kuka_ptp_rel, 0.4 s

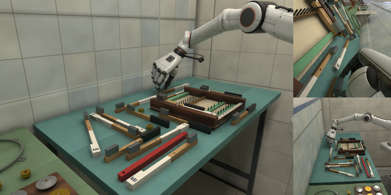R joints 44 66 42 18 87 -159, 717 -418 42, 34 -14 -93, 37 93 0, 21, tips 21 35 177, 22 93 178, 9 62 104, -14 57 92, -30 56 83. Torso joints 486. Base. Camera 341 605 350, 39 -86 -31, -91 -41 -1

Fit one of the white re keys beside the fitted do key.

PTP_REL {A1 -0.01, A2 -0.45, A3 0.32, A4 -0.07, A5 0.11, A6 0.06}
GRIP(5.1)
SET_thumb({thumb_x 0.0, thumb_y 1.8, thumb_z -0.3})
SET_middle({middle_x 0.1, middle_y 0.1, middle_z -4.5})
SET_ring({ring_x -0.5, ring_y 0.3, ring_z -4.7})
SET_little({little_x -0.5, little_y 0.9, little_z -3.1})
